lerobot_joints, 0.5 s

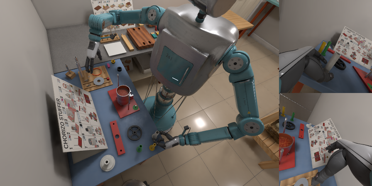R joints 28 67 -12 121 71 -74 10, 447 -329 263, 0 0 -100, 90 43 0, 96, tips 15 -12 123, 22 106 124, 4 106 126. L joints 27 55 -77 86 50 28 76, 416 187 29, 14 -93 -35, -99 -15 0, 24, tips 15 -20 124, 15 -74 125, 6 -43 74. Torso joints 349. Base. Camera 707 213 840, -45 -33 -83, -70 71 10
{"right_j1.pos": 28.0, "right_j2.pos": 67.2, "right_j3.pos": -12.2, "right_j4.pos": 120.7, "right_j5.pos": 70.6, "right_j6.pos": -74.0, "right_j7.pos": 9.8, "right_grip.pos": 100, "right_thumb_x.pos": 14.8, "right_thumb_y.pos": -12.4, "right_thumb_z.pos": 122.9, "right_index_x.pos": 21.5, "right_index_y.pos": 105.9, "right_index_z.pos": 124.2, "right_middle_x.pos": 3.7, "right_middle_y.pos": 105.8, "right_middle_z.pos": 125.7, "left_j1.pos": 27.4, "left_j2.pos": 54.9, "left_j3.pos": -77.0, "left_j4.pos": 85.6, "left_j5.pos": 50.0, "left_j6.pos": 28.0, "left_j7.pos": 75.9, "left_grip.pos": 25, "left_thumb_x.pos": 14.7, "left_thumb_y.pos": -19.5, "left_thumb_z.pos": 124.1, "left_index_x.pos": 14.9, "left_index_y.pos": -74.1, "left_index_z.pos": 125.2, "left_middle_x.pos": 6.3, "left_middle_y.pos": -43.3, "left_middle_z.pos": 74.1, "t1.pos": 349.5, "forward.pos": 0.0, "left.pos": 0.0, "turn_left.pos": 0.0}

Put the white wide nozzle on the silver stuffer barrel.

{"right_j1.pos": 28.0, "right_j2.pos": 67.2, "right_j3.pos": -12.2, "right_j4.pos": 120.7, "right_j5.pos": 70.6, "right_j6.pos": -74.0, "right_j7.pos": 9.8, "right_grip.pos": 100, "right_thumb_x.pos": 14.9, "right_thumb_y.pos": -12.7, "right_thumb_z.pos": 123.2, "right_index_x.pos": 21.5, "right_index_y.pos": 106.4, "right_index_z.pos": 124.2, "right_middle_x.pos": 3.8, "right_middle_y.pos": 105.8, "right_middle_z.pos": 125.6, "left_j1.pos": 27.2, "left_j2.pos": 54.7, "left_j3.pos": -76.8, "left_j4.pos": 85.6, "left_j5.pos": 50.1, "left_j6.pos": 27.8, "left_j7.pos": 75.6, "left_grip.pos": 6, "left_thumb_x.pos": 14.7, "left_thumb_y.pos": -32.8, "left_thumb_z.pos": 124.2, "left_index_x.pos": 14.9, "left_index_y.pos": -61.2, "left_index_z.pos": 125.2, "left_middle_x.pos": 6.9, "left_middle_y.pos": -43.4, "left_middle_z.pos": 74.4, "t1.pos": 349.5, "forward.pos": -0.2, "left.pos": -0.2, "turn_left.pos": 0.0}
